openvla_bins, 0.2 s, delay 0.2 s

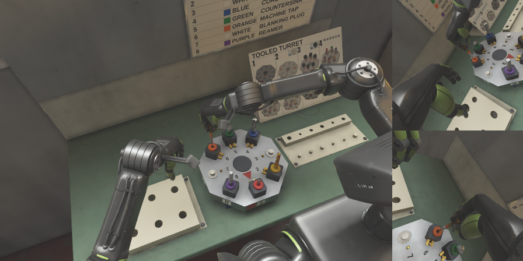R 48 -10 904, 2 59 81, -84 -43 34, 0, tips 15 36 124, 24 53 126, 6 51 125, -10 41 62, -22 40 56. L -59 97 770, 10 62 78, -18 78 -60, 58, tips 15 -10 125, 24 -83 126, 6 -83 125, -10 -40 66, -21 -40 59. Base. Camera 929, -10 -62 -78

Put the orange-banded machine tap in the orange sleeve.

128 128 128 128 128 128 0 128 128 128 128 128 128 128 128 128 128 128 128 128 128 128 128 128 128 128 128 128 154 128 128 128 128 128 128 128 128 128 128 128 128 128 128 128 128 128 128
